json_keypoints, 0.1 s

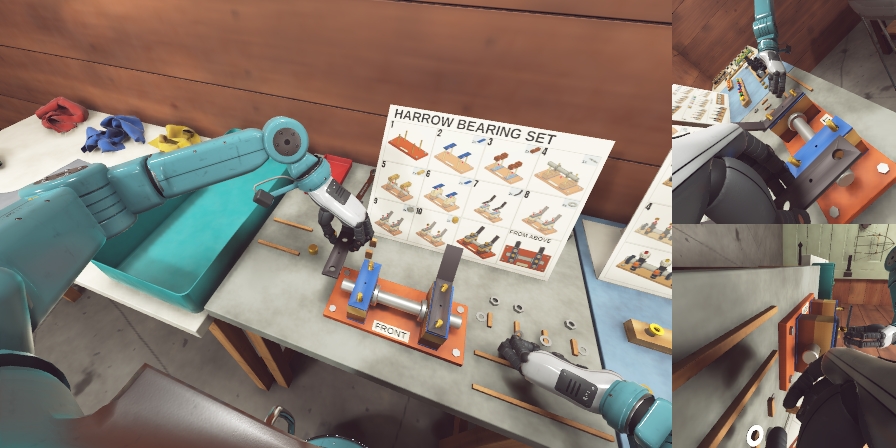R 413 -225 34, 75 5 -66, -4 100 3, 12, tips 17 28 106, 18 66 107, 6 44 74. L 452 138 120, 2 -1 -100, -1 100 -1, 24, tips 16 -28 124, 21 -66 125, 4 -67 125. Base. Camera 126 28 565, 61 24 -75, 36 -93 0
{"right": {"points": [322.7, -231.3, 113.7, 413.3, -241.4, 34.0, 411.9, -209.3, 34.8], "thumb": [17.1, 27.6, 106.0], "index": [17.6, 65.9, 107.5], "middle": [6.2, 43.5, 74.4]}, "left": {"points": [450.1, 139.2, 240.3, 452.0, 160.4, 120.2, 452.2, 116.5, 120.5], "thumb": [15.9, -27.6, 123.9], "index": [20.7, -66.3, 125.2], "middle": [4.5, -66.6, 124.9]}, "base": [0.0, 0.0, 0.000]}

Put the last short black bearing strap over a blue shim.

{"right": {"points": [322.6, -231.4, 113.8, 413.2, -241.5, 34.0, 411.8, -209.4, 34.9], "thumb": [17.1, 27.2, 106.2], "index": [17.6, 65.8, 107.3], "middle": [6.2, 43.6, 74.6]}, "left": {"points": [437.6, 99.7, 244.3, 439.7, 112.6, 124.2, 439.9, 83.7, 124.5], "thumb": [19.2, -57.3, 112.0], "index": [20.5, -45.2, 117.2], "middle": [4.2, -56.2, 120.9]}}
